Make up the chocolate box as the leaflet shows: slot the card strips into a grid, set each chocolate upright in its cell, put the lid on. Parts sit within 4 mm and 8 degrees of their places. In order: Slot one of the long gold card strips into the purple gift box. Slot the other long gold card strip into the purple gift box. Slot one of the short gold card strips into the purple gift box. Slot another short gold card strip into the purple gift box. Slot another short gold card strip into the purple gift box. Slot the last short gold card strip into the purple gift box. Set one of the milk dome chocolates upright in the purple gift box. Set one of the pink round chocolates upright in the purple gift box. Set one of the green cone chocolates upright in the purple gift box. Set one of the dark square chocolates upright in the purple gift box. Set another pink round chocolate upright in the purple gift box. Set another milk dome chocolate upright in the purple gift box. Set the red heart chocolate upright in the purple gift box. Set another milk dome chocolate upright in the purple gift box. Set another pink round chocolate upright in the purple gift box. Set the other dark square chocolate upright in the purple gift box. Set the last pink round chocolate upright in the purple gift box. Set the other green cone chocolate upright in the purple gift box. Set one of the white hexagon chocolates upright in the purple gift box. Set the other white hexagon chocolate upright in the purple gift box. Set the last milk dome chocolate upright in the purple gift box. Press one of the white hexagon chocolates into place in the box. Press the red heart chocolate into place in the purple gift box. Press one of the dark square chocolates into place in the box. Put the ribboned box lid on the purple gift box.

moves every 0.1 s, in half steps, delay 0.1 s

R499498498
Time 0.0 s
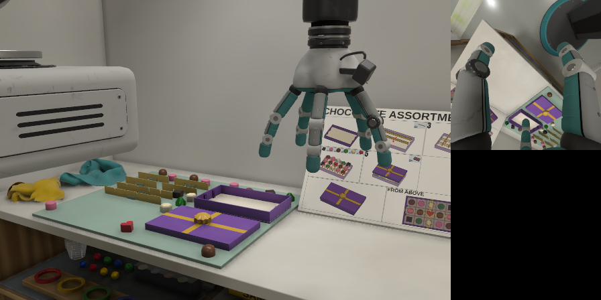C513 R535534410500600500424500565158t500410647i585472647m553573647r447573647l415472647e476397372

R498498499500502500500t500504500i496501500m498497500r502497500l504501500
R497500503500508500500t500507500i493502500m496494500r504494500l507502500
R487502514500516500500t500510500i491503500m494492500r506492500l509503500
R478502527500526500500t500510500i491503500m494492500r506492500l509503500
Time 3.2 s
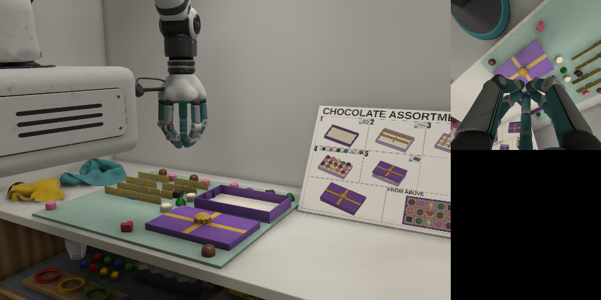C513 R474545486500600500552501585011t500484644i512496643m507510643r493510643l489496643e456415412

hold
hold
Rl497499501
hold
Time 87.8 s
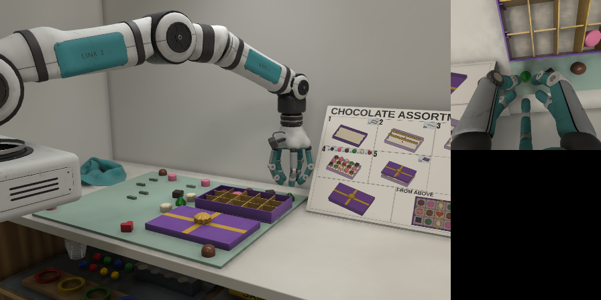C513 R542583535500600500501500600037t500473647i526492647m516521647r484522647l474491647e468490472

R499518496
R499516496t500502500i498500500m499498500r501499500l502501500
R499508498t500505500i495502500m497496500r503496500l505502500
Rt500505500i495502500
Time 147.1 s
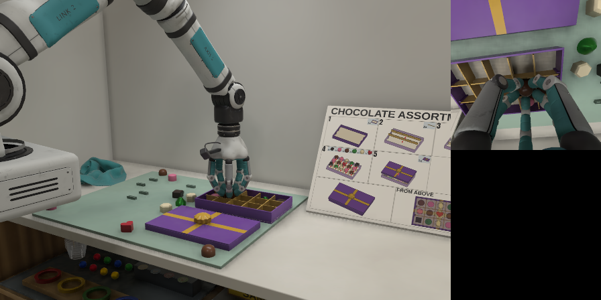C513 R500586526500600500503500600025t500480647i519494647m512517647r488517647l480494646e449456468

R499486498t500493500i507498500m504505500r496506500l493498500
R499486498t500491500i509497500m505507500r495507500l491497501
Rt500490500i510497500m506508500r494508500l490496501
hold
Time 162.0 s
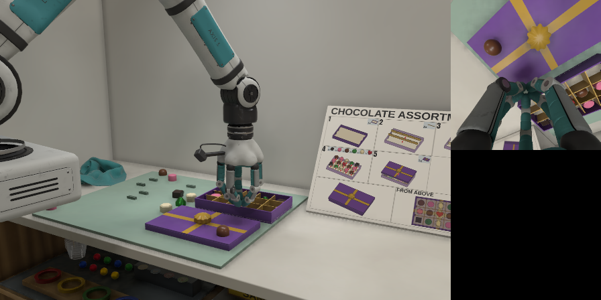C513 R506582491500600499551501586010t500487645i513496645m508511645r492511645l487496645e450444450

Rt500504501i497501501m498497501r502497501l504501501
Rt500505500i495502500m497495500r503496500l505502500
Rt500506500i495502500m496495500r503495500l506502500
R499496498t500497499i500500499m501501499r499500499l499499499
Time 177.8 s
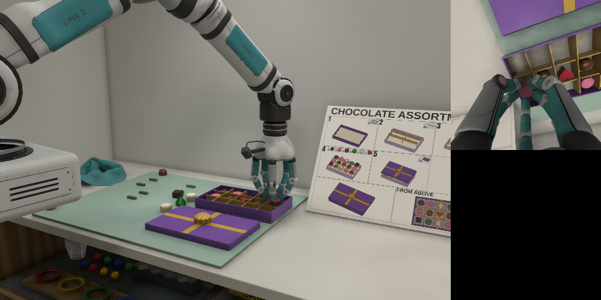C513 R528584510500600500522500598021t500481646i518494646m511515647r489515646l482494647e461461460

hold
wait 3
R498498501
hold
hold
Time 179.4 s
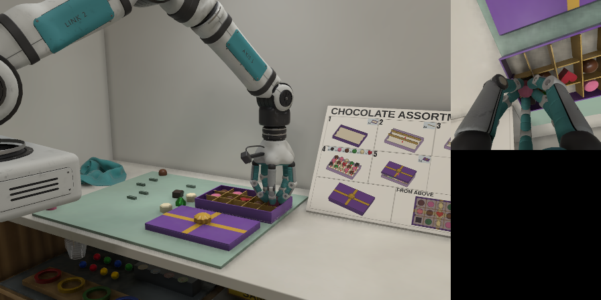C513 R528586510500600500522500598022t500481646i518494647m511515647r489515646l481494647e462463460

R499496498
R499494498t500499500m500501500r499500500
R499488498i501500500m501501500r499500500l499500500
R499484498t500497499i503499499m502502499r498502499l497499499
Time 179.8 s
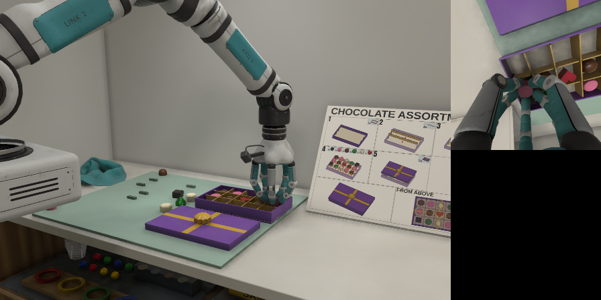C513 R527586510500600500522500598026t500479647i520494647m512517648r487517647l480493647e462462460

R499486498t500494499i507498499m505506499r496505499l494498499
Rt500491500i509497500m506508499r495508500l491497500
Rt500491501i510497501m506508500r495508501l491497501
Rl494498500
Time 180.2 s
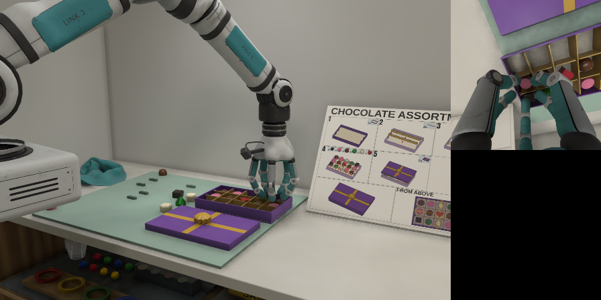C513 R527584510500600500522500598043t500470646i528491647m517524646r483524647l472491647e461461460

Rt500497500r498503500l497499500
R498498499
R490490503500504500500
R480484510500508500500t500502500i498500500m499499500r501499500l502501500
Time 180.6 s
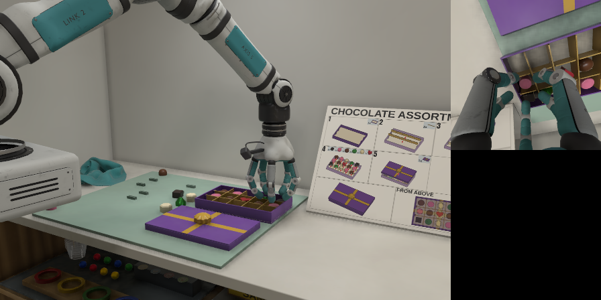C513 R527584510500600500522500598049t500467647i532490647m519526647r481526647l469490647e461461460

R456486522500516500500t500503499i495502498m497496498r503496498l504502498
R431494535500526500500t500501500i498500500m499499500r501499500l501501500
R411498547500532500500
R403498554500536500500t500500501
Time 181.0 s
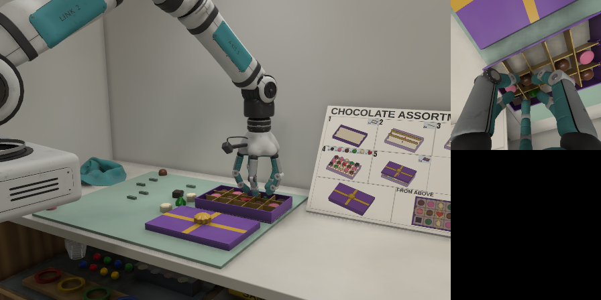C513 R514582517500600500539500592045t500469646i529490647m518525646r482525646l471491646e454456463

R401498554500540500500
R401498554500540500500
R402498552501538502500
R402498552502538501500
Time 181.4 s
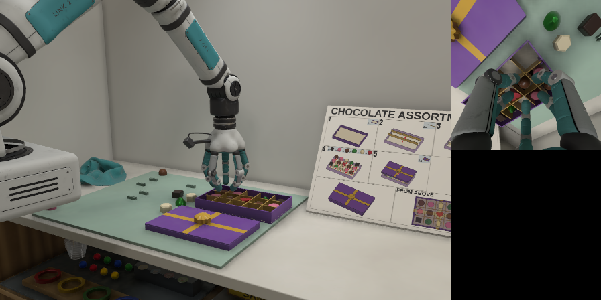C513 R492582529500600500564500577046t500469647i529490647m518525647r482525646l470491647e444453469

R402498552502540499500
R402498552500538500500
R408498550501536502500
R420498542501530502500
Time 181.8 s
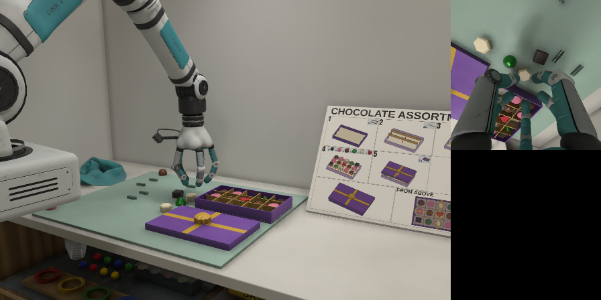C513 R471582540501600500583500556046t500469647i529490647m518525647r482525646l470491647e434451474

R447500527501520502500
R472502512501512502500
R490500503
hold
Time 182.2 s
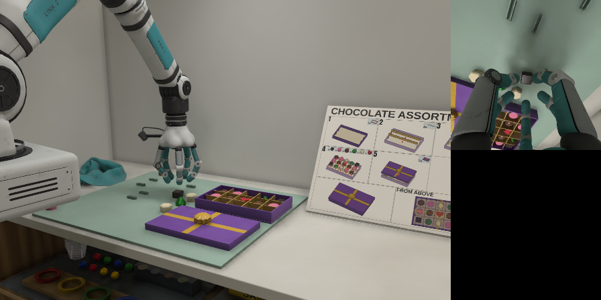C513 R463583545500600500588500547046t500469647i529490647m518525647r482525646l470491647e431452476

R499498498
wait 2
R501502498502498499500
R501506496502496499500
R501518496
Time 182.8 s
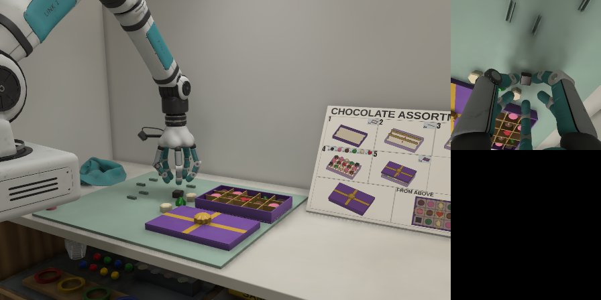C513 R463583545500600500588500548046t500469647i529490647m518525647r482525646l470491647e431452476

R501530498
R501536498
R499532496
R499522498
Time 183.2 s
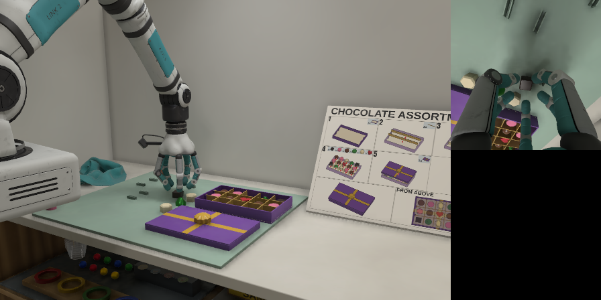C513 R464590545500600500587500549046t500469647i529490647m518525647r482525646l470491647e432456479

R499512496
R501504496
R501500496500502500500t500503500i498501500m499498500r501499500l502500500
R501500498t500506500i494502500m497496500r503496500l505501500
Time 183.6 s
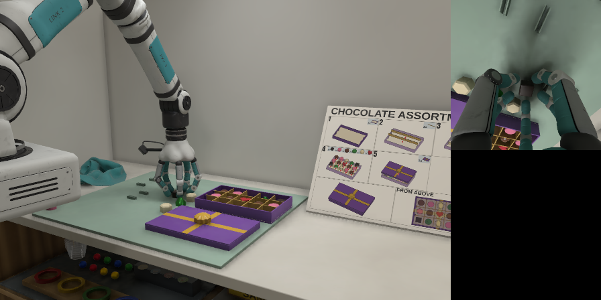C513 R463593544500600500587500549046t500469647i529490647m518525647r482525646l470491647e433457480

R501498498500498500500t500506500m497496500
Rt500506500i494502500m497496500r503496500l505502500
Rt500506500i494502500m497496500r503496500l505502500
R499498498t500506500i494502500m497496500r503496500l505502500
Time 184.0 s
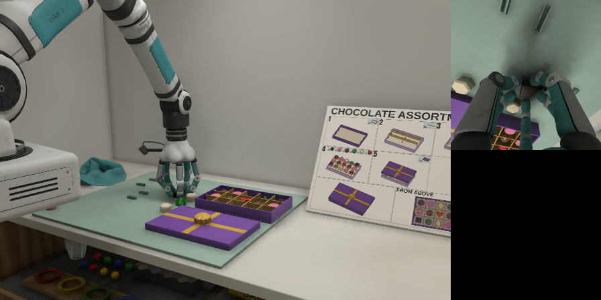C513 R464593544500600500587500549035t500476647i524492647m515521647r485521647l475492647e433457480

Rt500506499i494502499m497495500r503496500l505502500
Rt500500499i494502499m500500499r503496500l505501500
Ri498501499r502498500l505501500
Rt500500499r500500499l506502499
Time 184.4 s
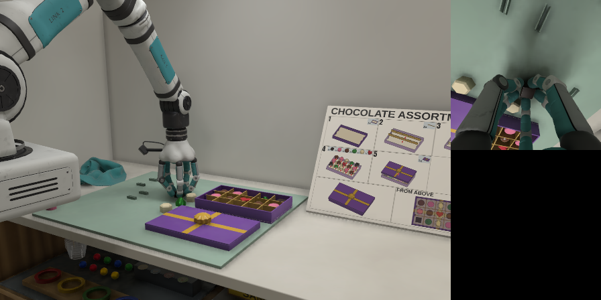C513 R464593544500600500587500549028t500479647i518494648m513520647r487517647l481494647e433457480

Rt500502499i496502498m499497499r502497498l502501498
Rt500506498i491503496m495493497r505493496l506502496
Rt500509496i487504493m493489495r508489494l510503494
R501498496m493490495l511504494
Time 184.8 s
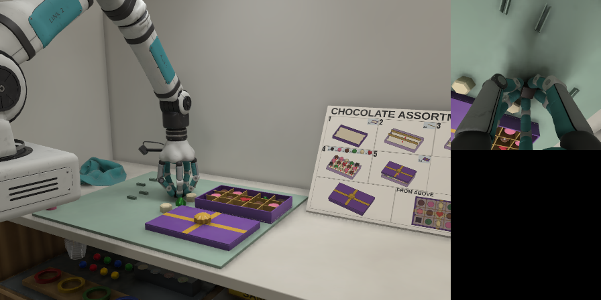C513 R464593544500600500587500549027t500480646i518494647m513519646r488517647l483494646e433457480

Ri487504494
Rl509505495
R501498498
hold
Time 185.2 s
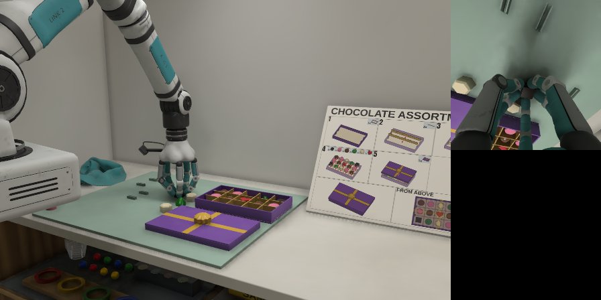C513 R464593544500600500587500549025t500481646i518494647m513518646r488516646l484494646e433457480

hold
R499488498
R499474498
R503454495500502500500
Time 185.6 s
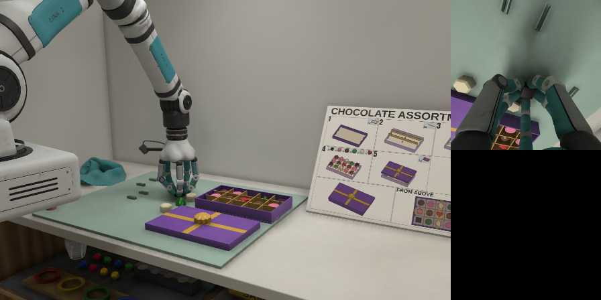C513 R464590544500600500587500549025t500481646i518494647m513519646r488516646l484494646e432456479

R507444488500504500500
R525454470500508500500
R542474449500514500500
R560490430500522500500
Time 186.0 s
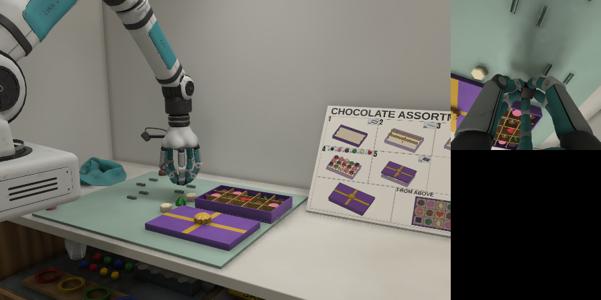C513 R469582539500600500590500544025t500481646i518494647m513519646r488516646l484494646e433450473

R569496419500528500500
R564502424500526500500
R552508440500518500500
R531512462499510498500t500506497i487505493r508491495l508505496
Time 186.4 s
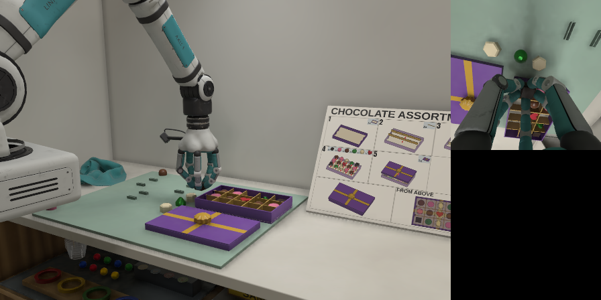C513 R482582524500600501596500527025t500481646i518494647m513518646r488516646l484494646e439447466

R514510482499506498500
R502504493
hold
R499498498
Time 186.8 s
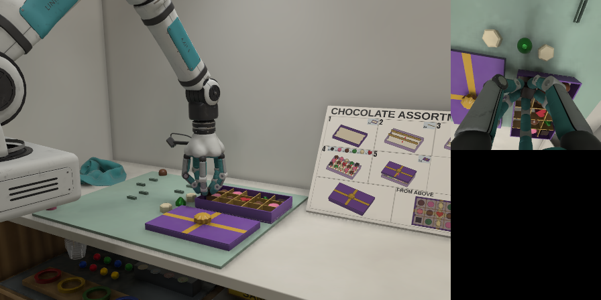C513 R484584522501600500597499525025t500481646i518494647m513519646r488516647l483494646e440448465

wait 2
R499502498500498500500
R499508498500496500500
R499510498
R501508498
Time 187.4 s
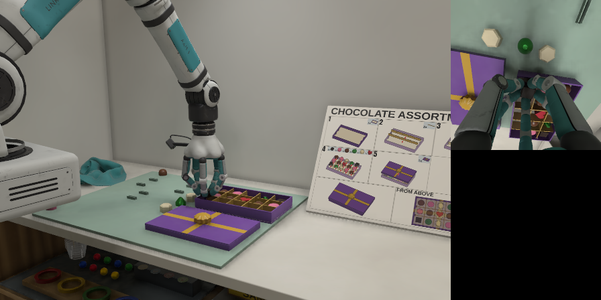C513 R484586522501600500596499526025t500481646i518494647m513519646r488516647l483494646e441449466

R501504498
Rt500505498i490504495m495492496r507493496l506504497
Rt500502500i497501499m498497499r502498499l502501499
R499498496501498502500t500499500i501500500m500501500r499500500l499500500
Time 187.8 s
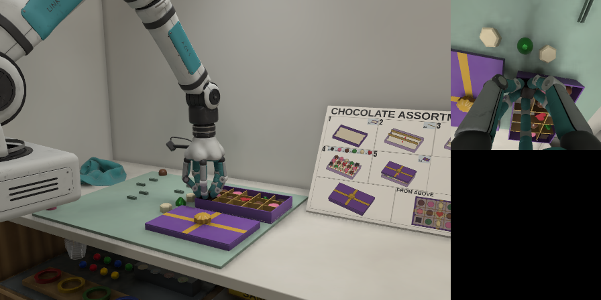C513 R484586522501600500596499526026t500481646i518494647m513519647r488517647l483494647e441449467

hold
R499494498500500500500t500499499m500500499r500501499
R499488498t500499500i501500500m501500500l499500500
R499482498t500497500i503499500m502502500r499503500l497499500
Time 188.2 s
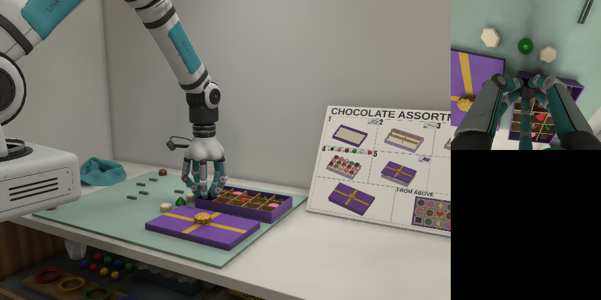C513 R484585522500600500596500527029t500479646i520494648m514520647r487518647l482493647e441449466

Rt500493500i508497499m504505500r496506500l492498500
R501494498t500490500i510497499m506508500r495507500l489497500
Rt500491500i510497499r495507500l489497500
Ri506498500l493498500
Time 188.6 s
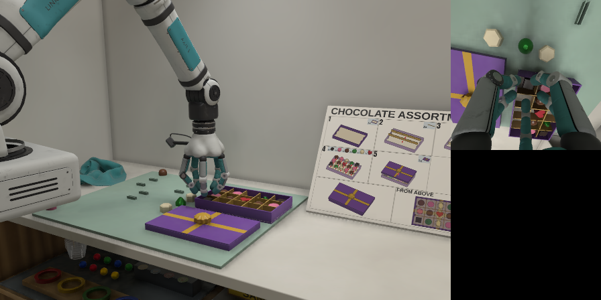C513 R484584522500600500596500527046t500470646i529491647m519527647r482524647l472491646e441448466

Rm501500500
R499496496m499499500
R493490498
R481486499t500501500i498501500m499498500r501498500l501501500
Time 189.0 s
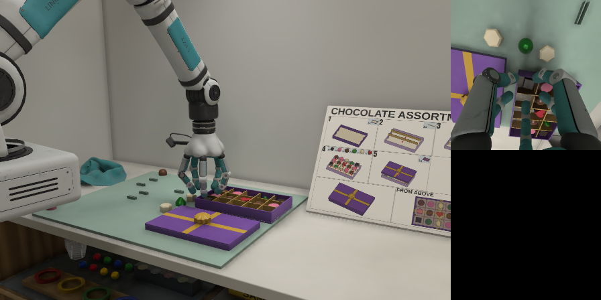C513 R484583522500600500596500527050t500467646i531490647m519527647r480527647l469490647e440447465

R452488499500496500500t500504500i495502500m497496500r503496500l505502500
R425494500500492500500m497495500r503496500
R407496501500488500500t500504501i496501500r503497500l504501500
R397498501500482500500t500502499i496501498m497496498r503496498l504501498
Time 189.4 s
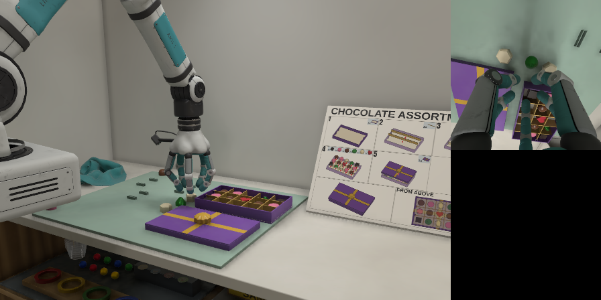C513 R469582522500600500595500532041t500471647i527492647m517523647r483523647l473491647e433443465

R390498501501478502500t500501500i499500500m499499500r501499500l501500500
R390498501501474502500t500501500
R392498500500472500500
R392498500500472500500
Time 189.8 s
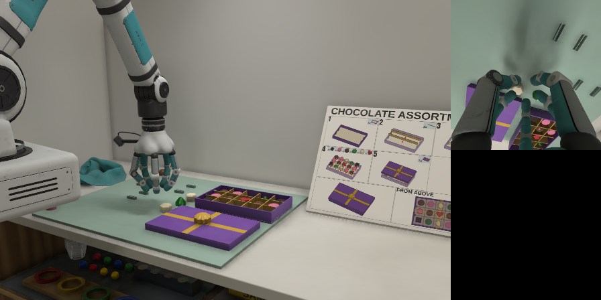C513 R446582523501600500587499549038t500473646i526492647m516522647r484522647l474492646e422439465

R392498500501472502500
R392498500501472502500
R393498502501472502500
R390498501501470502500
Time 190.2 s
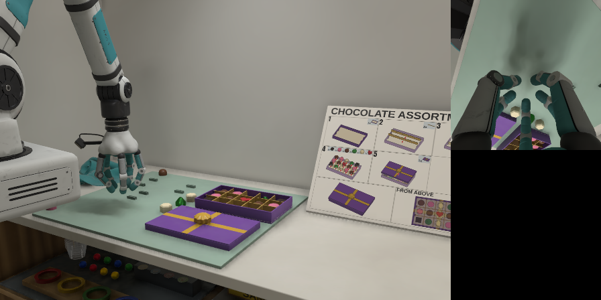C513 R425582523501600500577499564038t500473646i526492647m516522647r484522647l474492647e414437464

R390498501501472502500
R392498500501474502500
R393498502501476502500
R395498502501480502500
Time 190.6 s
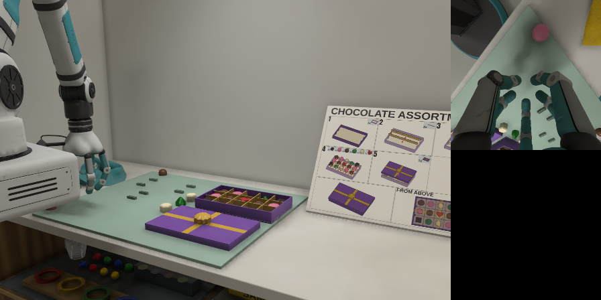C513 R399582524501600500561499579038t500473646i526492647m516522647r484522647l474492647e400436464

R401498502501486502500
R415498500501490502500
R444500499
R471502500
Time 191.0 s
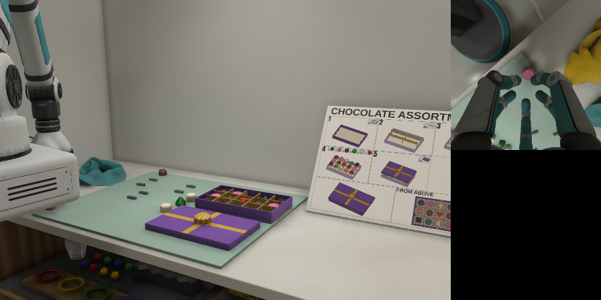C513 R381582524500600501554499584038t500473646i526492647m516522647r484522647l474492647e392436465

R489502499
R498500499500498500500
hold
hold
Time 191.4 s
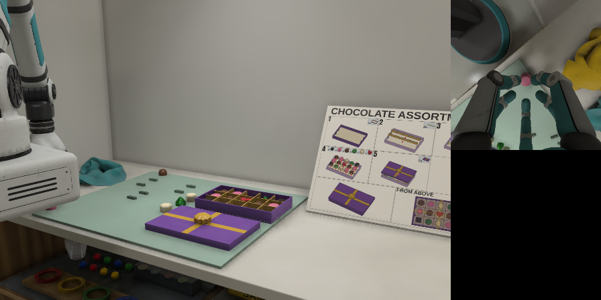C513 R380583524500600500553500584038t500473646i526492647m516522647r484522647l474492647e392437465

R501498498501492502500
R501498498501484502500
R501498498500480500500
R501498498500478500500
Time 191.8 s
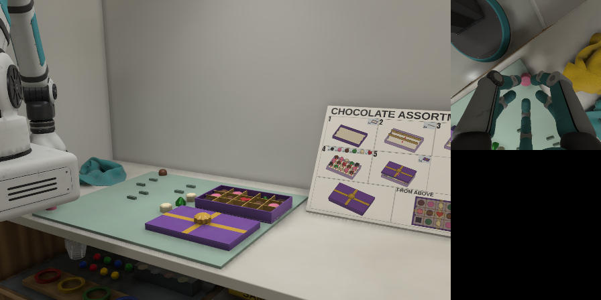C513 R380583524500600500547500588038t500473646i526492647m516522647r484522647l474492647e392437465

R499498498500478500500
R499498498500480500500
R502506499500480500500
R501516498500480500500
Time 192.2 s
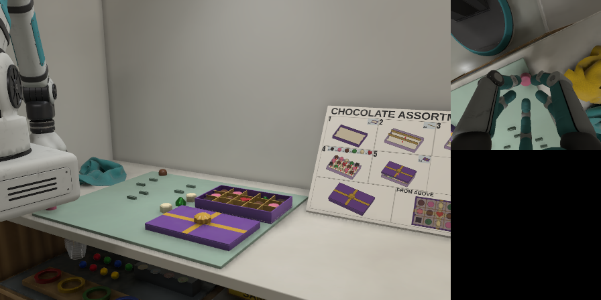C513 R380583524500600500531500595038t500473646i526492647m516522647r484522647l474492647e392437466

R501532498500486500500
R499544498t500501500i498501500m499498500r501498500l502501500
R501538498t500505500i495502500m497495500r503495500l505502500
R501522498m497495500
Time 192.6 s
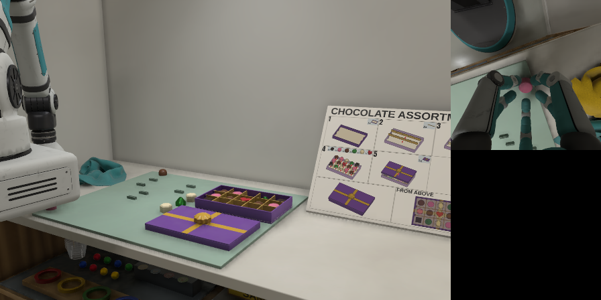C513 R380591524500600500525500597034t500475647i524492647m515520647r485520647l476492647e391442471

R501508498t500505500i495502500m496495500r503495500l505501500
Rt500505500i495502500m496495500r504495500l505501500
R499498498t500505500i495501500m496495500r504495500l505502500
Rt500499500i499500500m499499499r501499499l505502500
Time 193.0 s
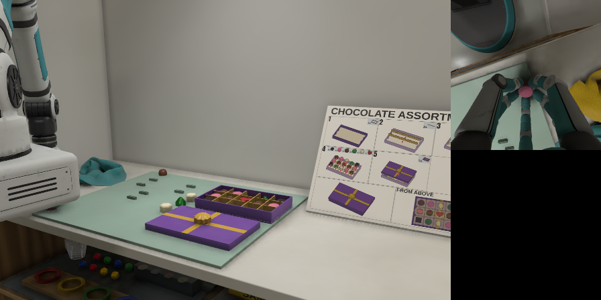C513 R380592524500600500525500597024t500480647i519494647m512516648r488516648l481494647e391442472

Rt500503498i495501497m496495496r504495496l505502497
Rt500507496i490503495m493491494r506491494l509503495
Rt500509496i488504494m492489494r507490494l510503494
Rm493490494l510503494
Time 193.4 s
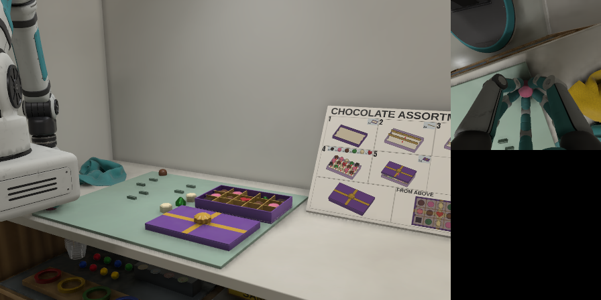C513 R380592524500600500525500597022t500480647i518494647m511515647r489515647l482494647e391442472

hold
R501490498
R501478498
R503456497
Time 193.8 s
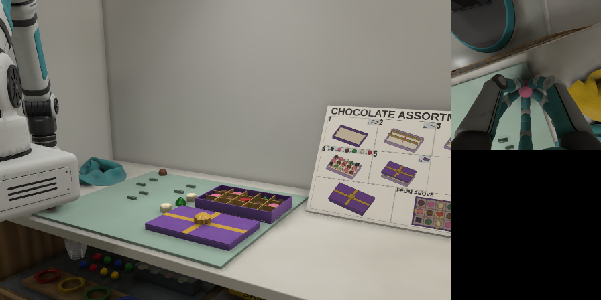C513 R380591524500600500525500597022t500480647i518494647m511515647r489515647l482494646e391442472

R511444495
R533452493
R559472488
R583488486
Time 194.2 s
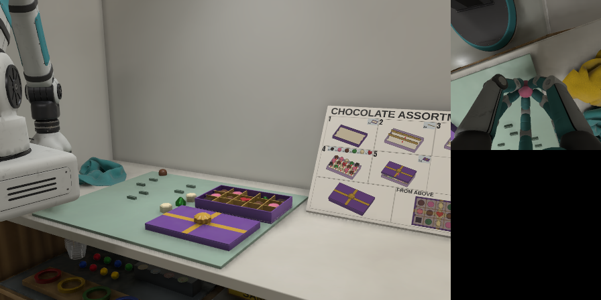C513 R385582523500600500525500597022t500480647i518494647m511515647r489515647l482494646e393436465

R601496483
R607498483
R609498483
R609498483
